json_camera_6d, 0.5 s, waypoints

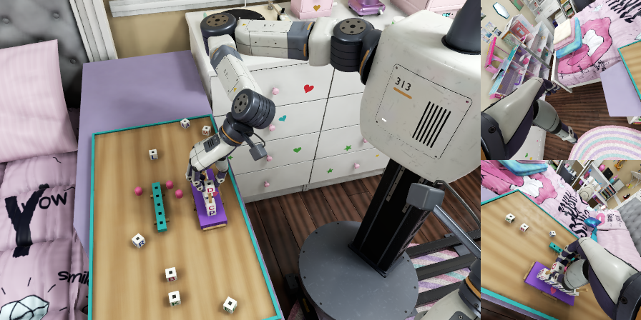R -75 58 856, -3 70 71, -96 17 -20, 18, tips 15 30 124, 21 63 125, 4 63 125, -13 57 121, -28 60 110. L 174 241 399, -1 70 72, 77 -45 45, 96, tips 15 12 123, 21 -106 124, 4 -106 125, -13 -107 122, -28 -104 102. Base. Camera 1546, 1 -70 -72
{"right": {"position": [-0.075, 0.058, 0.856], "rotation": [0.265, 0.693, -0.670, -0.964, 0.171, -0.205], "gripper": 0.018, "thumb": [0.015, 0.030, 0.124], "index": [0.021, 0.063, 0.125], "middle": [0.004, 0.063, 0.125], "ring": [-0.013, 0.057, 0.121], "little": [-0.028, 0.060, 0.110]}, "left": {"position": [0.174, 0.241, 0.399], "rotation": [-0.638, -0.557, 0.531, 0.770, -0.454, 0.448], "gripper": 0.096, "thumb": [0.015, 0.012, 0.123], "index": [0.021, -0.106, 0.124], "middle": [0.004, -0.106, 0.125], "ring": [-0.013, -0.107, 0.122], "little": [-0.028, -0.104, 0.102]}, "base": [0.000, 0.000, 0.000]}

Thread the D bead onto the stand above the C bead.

{"right": {"position": [-0.075, 0.064, 0.862], "rotation": [0.265, 0.703, -0.659, -0.963, 0.165, -0.211], "gripper": 0.003, "thumb": [0.017, 0.041, 0.120], "index": [0.020, 0.056, 0.123], "middle": [0.004, 0.059, 0.124], "ring": [-0.013, 0.057, 0.121], "little": [-0.028, 0.060, 0.110]}, "left": {"position": [0.174, 0.241, 0.399], "rotation": [-0.638, -0.557, 0.531, 0.770, -0.454, 0.449], "gripper": 0.096, "thumb": [0.015, 0.012, 0.123], "index": [0.021, -0.106, 0.124], "middle": [0.004, -0.106, 0.125], "ring": [-0.013, -0.107, 0.122], "little": [-0.028, -0.104, 0.102]}, "base": [0.000, 0.000, 0.000]}
